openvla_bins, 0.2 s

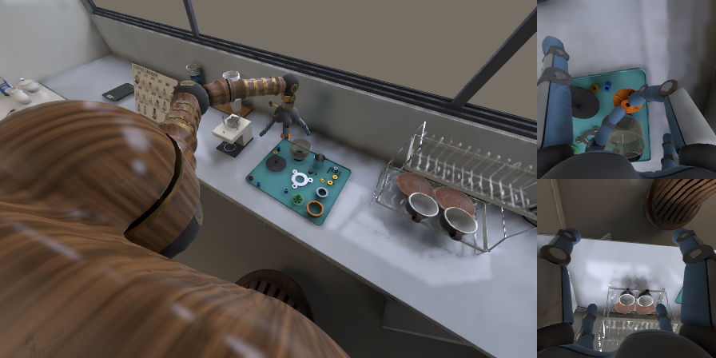R 574 259 245, 0 57 82, -30 -78 55, 195, tips 0 -110 179, 109 0 179, 0 109 179, -109 0 179. L 91 -246 999, 1 57 82, -1 -82 57, 16, tips 0 17 163, 131 0 169, 0 -18 163, -131 0 169. Base. Camera 1653, 0 -57 -82

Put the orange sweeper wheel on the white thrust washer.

128 128 128 128 128 128 255 128 128 128 128 128 128 128 128 128 128 128 128 121 108 101 128 128 128 1 128 128 128 128 128 128 128 128 128 128 128 128 128 128 128
